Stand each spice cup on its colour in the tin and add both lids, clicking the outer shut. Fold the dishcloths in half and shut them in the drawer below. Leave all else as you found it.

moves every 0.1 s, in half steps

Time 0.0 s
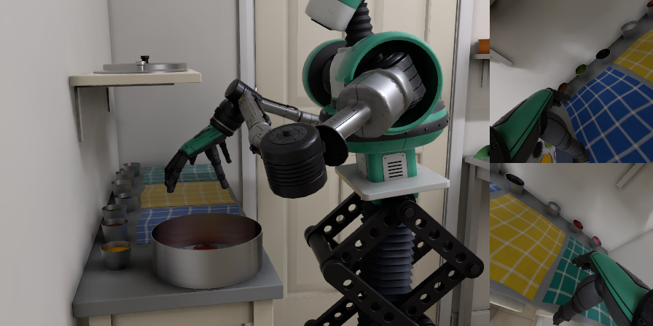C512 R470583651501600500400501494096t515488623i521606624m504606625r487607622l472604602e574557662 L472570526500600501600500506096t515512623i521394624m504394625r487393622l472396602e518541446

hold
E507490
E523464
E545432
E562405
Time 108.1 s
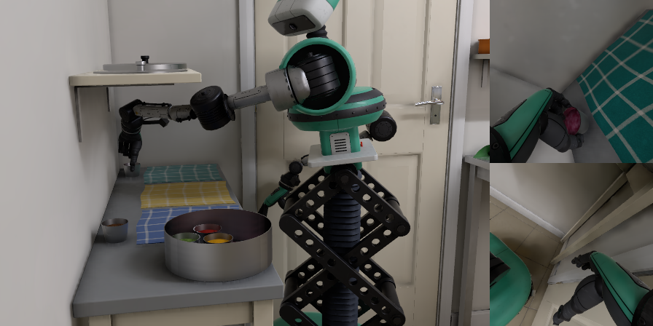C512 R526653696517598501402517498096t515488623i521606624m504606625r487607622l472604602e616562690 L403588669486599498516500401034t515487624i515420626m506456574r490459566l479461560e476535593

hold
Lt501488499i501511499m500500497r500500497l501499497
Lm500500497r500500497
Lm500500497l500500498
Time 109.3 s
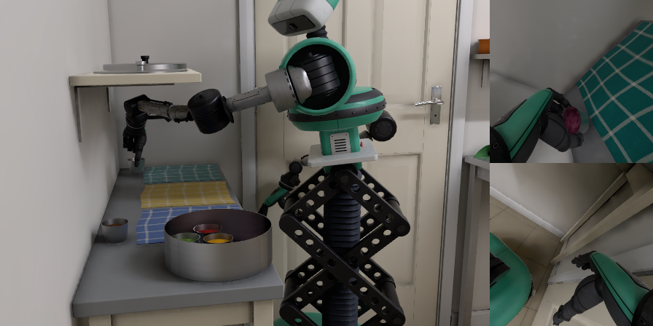C512 R526653696517598501402517498096t515488623i521606624m504606625r487607622l472604602e616562690 L409584668486599498517500402032t515486624i515421626m506456564r490459557l478459552e475537584

L572494442501492498500
L573496427501492498500e512520381
L560498421501492498500
L546498423500492500500
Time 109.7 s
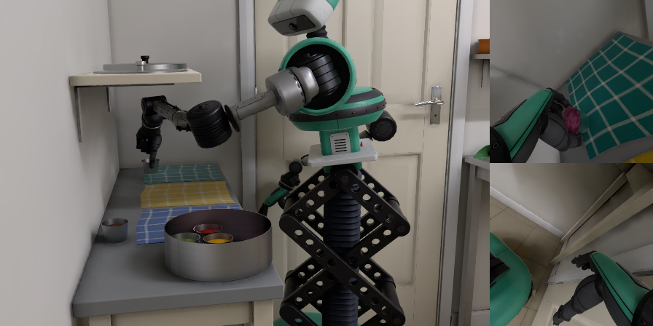C512 R526652696517598501402517498096t515488623i521606624m504606625r487607622l472604602e616562690 L423583654486599497523501403033t515486624i515421626m506455563r489458556l478458551e477542560

L535498421498492499500
L530496418499490497500
L526496413499490497500
L523498410499492497500
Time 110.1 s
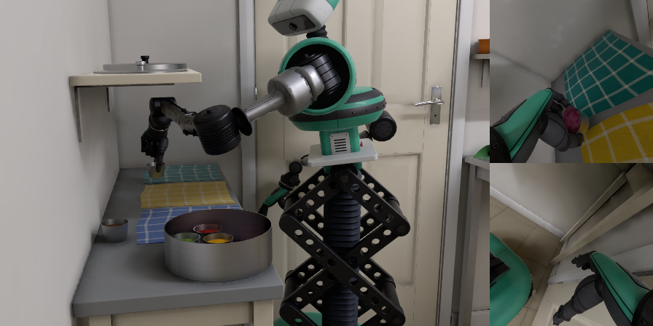C512 R526653696517598501402517498096t515488623i521606624m504606625r487607622l472604602e616562690 L430582637486599496530500404033t515486624i515421626m506455563r489458556l478458551e483543543

L521498409501492498500
L521498406500492500500
L519498405498492499500e549474424
L520498403498492499500
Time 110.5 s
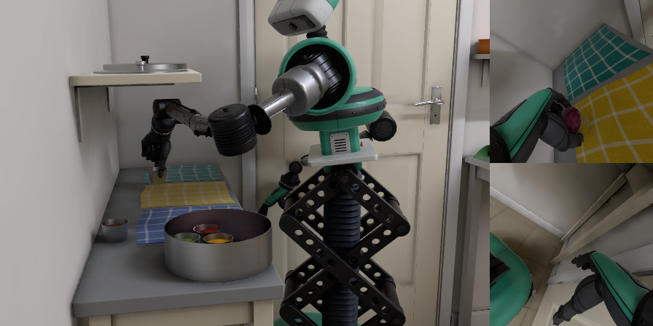C512 R526653696517598501402517498096t515488623i521606624m504606625r487607622l472604602e616562690 L434582617486599495535500406033t515486624i515421626m506455563r489458556l478458551e493539526

L520498403499490497500
L522498404501490498500
L522496407500492500500
L522498407498492499500
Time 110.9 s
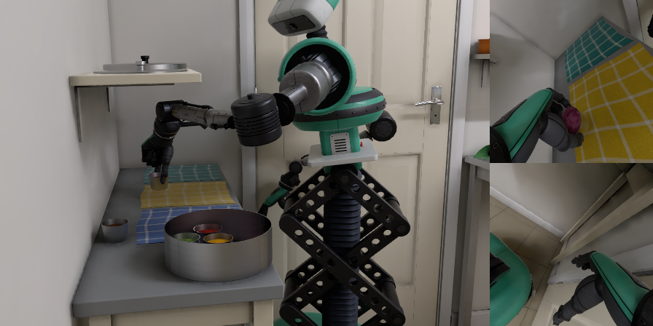C512 R526652696517598501402517498096t515488623i521606624m504606625r487607622l472604602e616562690 L439582597487599495541501409033t515486624i515421626m506455563r489458556l478458551e507532512

L524496408498492499500
L528498410501490498500
L533496413500488500500
L536496415500484500500
